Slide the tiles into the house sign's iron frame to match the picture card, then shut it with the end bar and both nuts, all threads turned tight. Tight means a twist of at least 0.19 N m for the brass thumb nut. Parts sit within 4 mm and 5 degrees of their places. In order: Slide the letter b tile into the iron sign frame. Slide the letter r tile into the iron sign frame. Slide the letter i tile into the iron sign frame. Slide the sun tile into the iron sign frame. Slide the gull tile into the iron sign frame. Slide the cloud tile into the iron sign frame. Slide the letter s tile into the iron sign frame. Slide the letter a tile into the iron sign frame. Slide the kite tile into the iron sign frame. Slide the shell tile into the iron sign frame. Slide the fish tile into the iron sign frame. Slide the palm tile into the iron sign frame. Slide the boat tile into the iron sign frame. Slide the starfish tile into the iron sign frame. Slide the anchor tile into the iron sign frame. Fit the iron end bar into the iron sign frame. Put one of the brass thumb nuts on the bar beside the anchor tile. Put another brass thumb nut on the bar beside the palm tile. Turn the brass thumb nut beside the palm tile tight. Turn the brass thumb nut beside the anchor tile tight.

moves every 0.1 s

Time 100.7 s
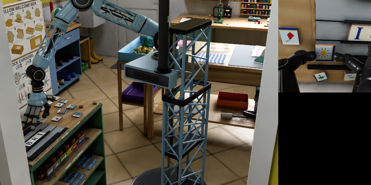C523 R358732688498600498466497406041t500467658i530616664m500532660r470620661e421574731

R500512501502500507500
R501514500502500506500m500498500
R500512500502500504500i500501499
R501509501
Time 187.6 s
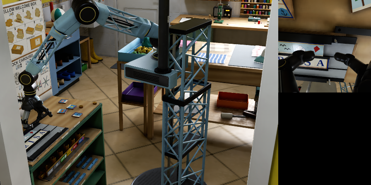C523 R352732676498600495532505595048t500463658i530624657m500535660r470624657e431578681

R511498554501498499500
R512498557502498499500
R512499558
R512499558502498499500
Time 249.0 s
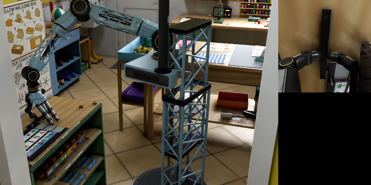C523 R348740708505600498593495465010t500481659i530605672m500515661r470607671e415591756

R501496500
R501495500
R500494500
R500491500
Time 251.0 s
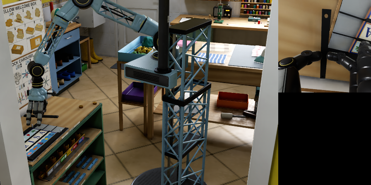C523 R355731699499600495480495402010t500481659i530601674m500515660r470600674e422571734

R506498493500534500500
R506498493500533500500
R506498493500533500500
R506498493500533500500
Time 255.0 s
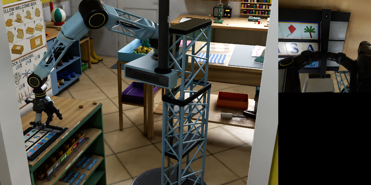C523 R368733675503600504534495594010t500481659i530601674m500515660r470600674e443579662

R500503501
R500504501
hold
hold
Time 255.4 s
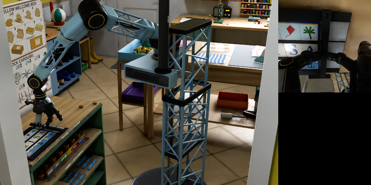C523 R368735675503600504534495594010t500481659i530601674m500515660r470600674e443580662

hold
R501502500
R501506500
R501507500
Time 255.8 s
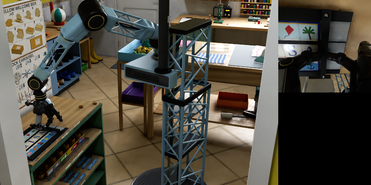C523 R368737675503600504534495594010t500481659i530601674m500515660r470600674e442581662

R500505501
R500503501
R500502500t500505497i500505497m500492495
R501501500t500502499i500502499m500497498
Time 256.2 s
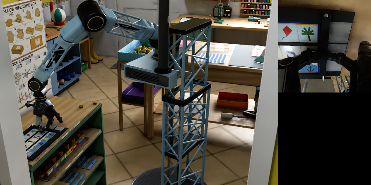C523 R368738675503600504534495594010t500481659i530602674m500515660r470600674e441582663

Rt500499500i500501500m500501500
Ri500499500
Rt500498500m500502500
Ri500498501
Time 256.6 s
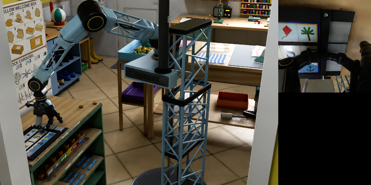C523 R368738675503600504534495594012t500480659i530601674m500516660r470600674e441582663

Rt500496500i500509495m500505500r500511493
Ri500516489r500514491
Rt500498499i500513491r500514491
Ri500514489r500513490
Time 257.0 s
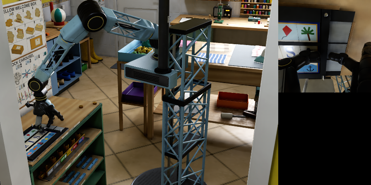C523 R368738675503600504534495594019t500477658i530611668m500520660r470614666e441582663

R500499500i500513489r500511491
R500496500i500511491r500509492
R500492500i500509492
R500484500i500506494
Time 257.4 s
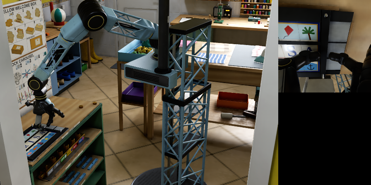C523 R368736675503600504534495594020t500477658i530621661m500520661r470624658e442581663

R500477500e510486497
R501472500i500505496
R501473500i500503497r500501500
R500479500i500503497
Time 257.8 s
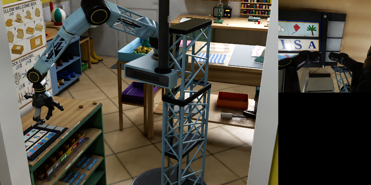C523 R368725675503600504534495594020t500477658i530621661m500520661r470625657e446574662

R500488501i500505496
Ri500503497
R500499501
Ri500505496
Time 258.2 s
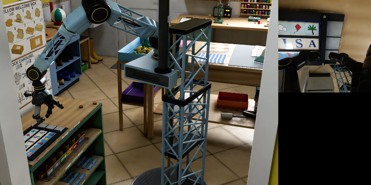C523 R368723675503600504534495594020t500477658i530619662m500520661r470625657e447572662

Ri500505496
R501499502t500499500m500502499
R506499509500502500500t500495500m500505499
R513498520500505500500t500494500m500506500
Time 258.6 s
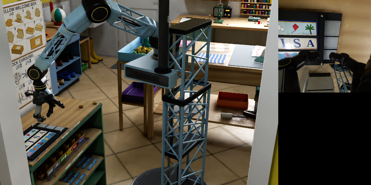C523 R370723678503600504536495593024t500475658i530624657m500523660r470625657e447572663

R521498533500509500500
R528499544500513501500
R532500551500515501500
R534500554500515500500
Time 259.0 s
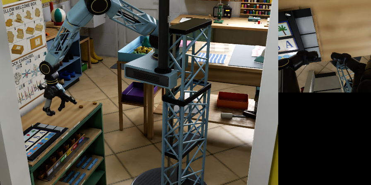C523 R382723696503600503553496585031t500472657i530625657m500526660r470625657e447564670

R535501555500515500500e496484524
R535503555500515500500e494486525
R535504555500515500500
R535504556500515500500
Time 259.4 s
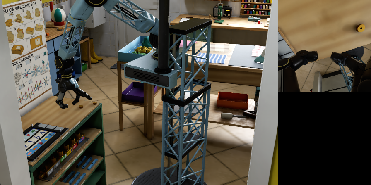C523 R396724720503600502571497571031t500472658i530625657m500526660r470625657e445557683

R535505555501515500500
R535506555501516499500
R534507553500515499500
R533507553500515500500e487496547
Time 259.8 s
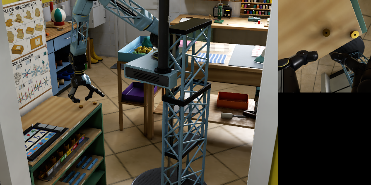C523 R411727742503600501585497553031t500472658i530625657m500526660r470625657e439553701

R532508551500514500500
R530508547500513500500
R524508538501510500500
R519506529501508500500
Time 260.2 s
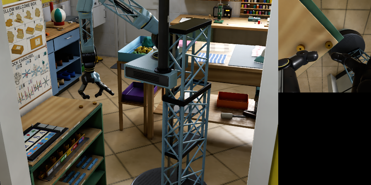C523 R422730761503600501593497538031t500472658i530625657m500526660r470625657e435552723

R511503515500505500500
R504501506
hold
hold
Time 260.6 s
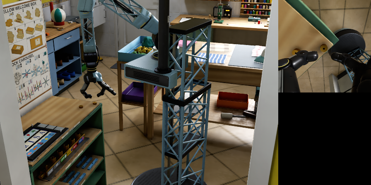C523 R424731763503600501594497535031t500472658i530625657m500526660r470625657e434552728

R501512498
R502523498e487516516
R501525499e487518519
R500518499e491513519
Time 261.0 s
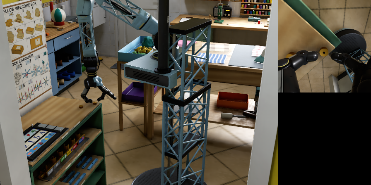C523 R425739763503600501594497535031t500472658i530625657m500526660r470625657e430557733

R500513500e494509517
R500509501e496506514
R500505500e498504508
Re500501504
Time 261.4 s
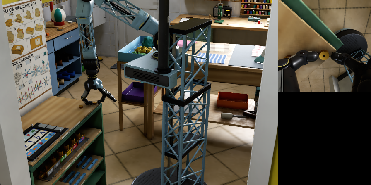C523 R425742763503600501594497535031t500472657i530625657m500526660r470625657e428560738

hold
Rt500503501m500498500
Rt500506501m500495500
R501501500
Rm500495500
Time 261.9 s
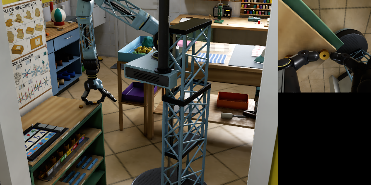C523 R424742762503600501594497535024t500475658i530625657m500523660r470625657e429560739

Rt500503500m500495500
Rt500498500m500495500
Rt500500499i500499501m500497498r500499501
Rt500502498i500496504m500494496r500495504
Rt500505497i500493506m500492495r500493506
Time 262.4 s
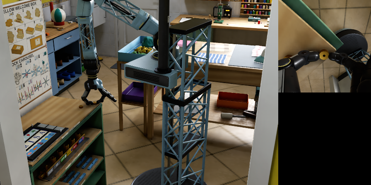C523 R425742763503600501594497535021t500475657i530624658m500519660r470624658e429560739

Ri500492507r500493506
Rt500506498i500492506m500492497r500492506
R500499501i500492506r500492506
R500497500i500492506r500492506
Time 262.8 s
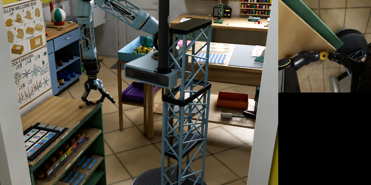C523 R425742763503600501594497535019t500476657i530614666m500518659r470614666e429560739

R500494500t500506498i500492505r500492505
R501492500i500493504r500492505
R500488500i500497502m500491496
R500485500i500495503r500493504
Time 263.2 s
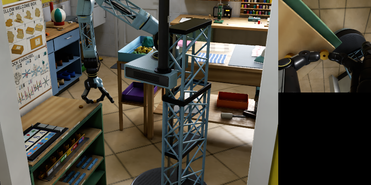C523 R425739763503600501594497535019t500477657i530606671m500519659r470605671e430558736

R500481500i500494503r500494503
R500481498i500497502
R497487491500499500500i500498501r500496502
R494494481500498500500i500497501r500496502
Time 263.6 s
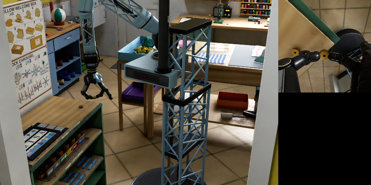C523 R424732761503600501594497535019t500477657i530603673m500519659r470599674e434552728

R490498467501497499500i500499500
R486498456501495499500i500498500
R484498448500495500500i500497501r500498500
R483498447500495500500
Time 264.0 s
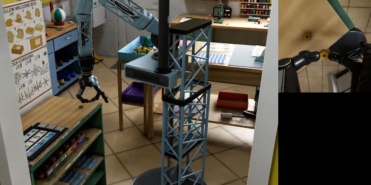C523 R419731744503600502591496541019t500477657i530599674m500519659r470596676e437553710

R484498447500494500500i500496502r500499500e514505446
R484498445500494500500e516506448
R483499444500495501500e517507451
R483499446500495501500
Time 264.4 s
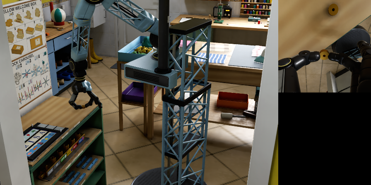C523 R412730721503600502588496548019t500477657i530595676m500519659r470595676e443555688

R483500445500494500500
R482500445500494500500
R483500445499494500500
R483500446499495501500
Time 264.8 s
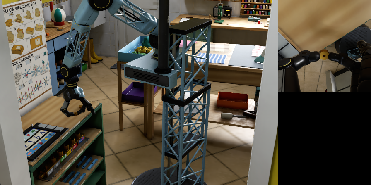C523 R404730698503600502583496555019t500477657i530595676m500519659r470595676e451560670

R483500446500494501500
R483500446500494500500e518516466
R484501448500495500500e516517470
R486502453499495501500e513515476
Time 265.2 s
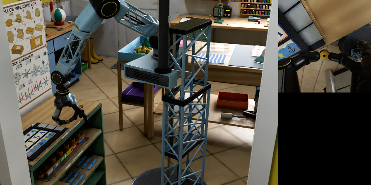C523 R397731675503600503579496562019t500477657i530595676m500519659r470595676e458566655

R489501465499496501500e508511484
R493501477
R496501487500499500500
R498500494
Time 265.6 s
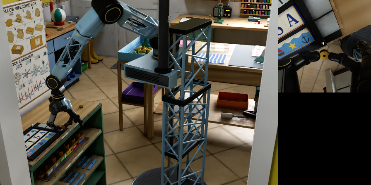C523 R394731664503600503576496565019t500477657i530595676m500519659r470595676e461571650

hold
R500499499499500501500
hold
hold
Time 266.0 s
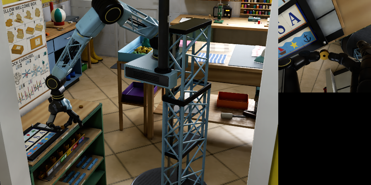C523 R393731663502600502576497565019t500477657i530595676m500519659r470595676e461570650

R495503507
R490506512
R490507512
R494505507
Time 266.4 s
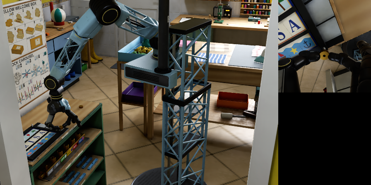C523 R390733666502600502576497565019t500477657i530595676m500519659r470595676e458572652

R499504503
R500503502
R500503501
R500503500
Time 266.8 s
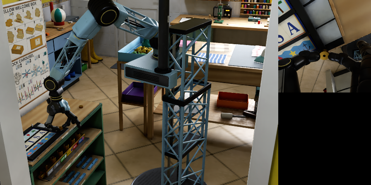C523 R390735667502600502576497565019t500477657i530595676m500519659r470595676e456573652

R500504500
R500504500
R500504500
R501503500t500504499m500493497
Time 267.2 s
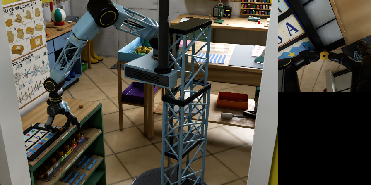C523 R390737667502600502576497565019t500477657i530595676m500519659r470595676e456575652

Rt500501500m500497499
Rt500499500m500501500
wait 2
Rt500499500m500501500
Rt500497500m500503500
Rt500494500i500510495m500507500r500510495
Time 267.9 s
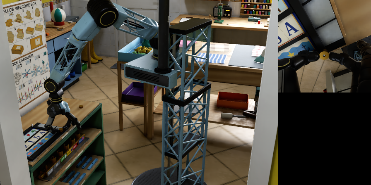C523 R390737667502600502576497565023t500475657i530595676m500521660r470595676e456575652

Rt500493501i500517491m500506500r500519489
Rt500497500i500520488m500504500r500520488
Rt500500501i500516489r500519487
Rt500502500i500513490r500513490
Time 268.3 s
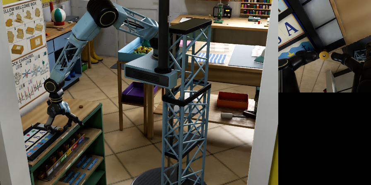C523 R390737667502600502576497565034t500470658i530614666m500527660r470615664e455575652

Ri500510492
R500496500t500501500r500505496
R500491500i500504497
R500485500
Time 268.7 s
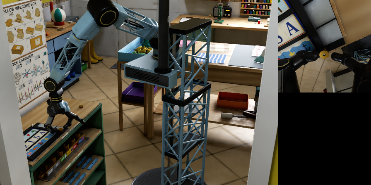C523 R390736667502600502576497565032t500471658i530624658m500527660r470624657e456574652

R500482501
R500485501
R500491501
R500496500
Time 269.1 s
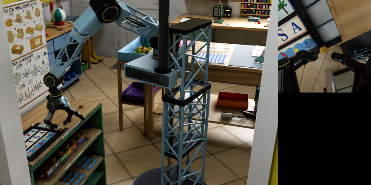C523 R390730667502600502576497565032t500471658i530625657m500527660r470624657e459570653

hold
hold
R501499505500491499500
R502499512500481499500
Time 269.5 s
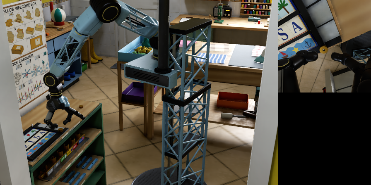C523 R390730668502600503573497568032t500471658i530625657m500527660r470624657e458569653

R503498520500469500500
R504498525500461500500
R505498528500456500500
R505499529500455500500
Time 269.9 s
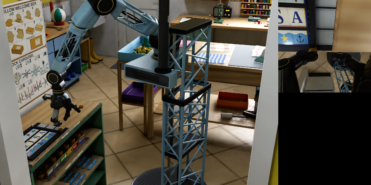C523 R392729677501600504527496596032t500471658i530625657m500527660r470624657e452562666

R505499529500454500500
R506499530500453500500
R506499531500452500500
R505499531500451500500
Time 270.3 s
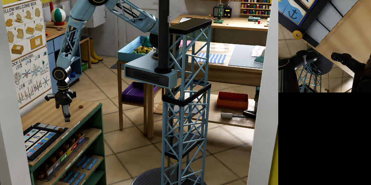C523 R394729690498600503459496591032t500471658i530625657m500527660r470624657e445555684

R506500531501450499500
R506500531500450499500
R506500532500450500500
R505500533500450500500
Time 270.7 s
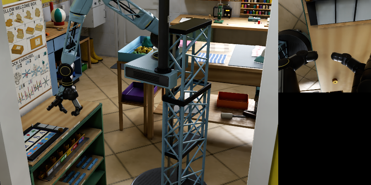C523 R396729703496600502408496538032t500471658i530625657m500527660r470624657e439551705

R505500532500451499500
R506500531500451499500
R505501532500450500500
R506501532500450500500
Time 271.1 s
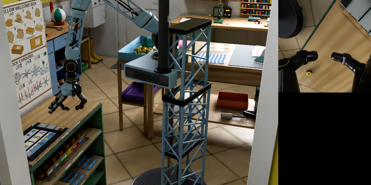C523 R398729716496600499406496465032t500471658i530625657m500527660r470624657e436550725

R506501531500451499500
R505501531500451499500
R505501532500450499500
R505501532500450500500
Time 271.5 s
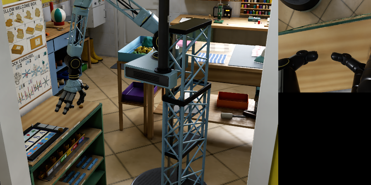C523 R400729729498600497455497411032t500471658i530625657m500527660r470624657e436551747

R505502532500451500500
R505502531500451500500
R505502530500452499500
R505502529500455499500
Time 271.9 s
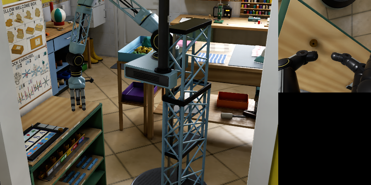C523 R402730742501600497527497404032t500471658i530625657m500527660r470624657e439554769

R504502524500463500500
R503502517500473500500
R502501509500484500500
hold
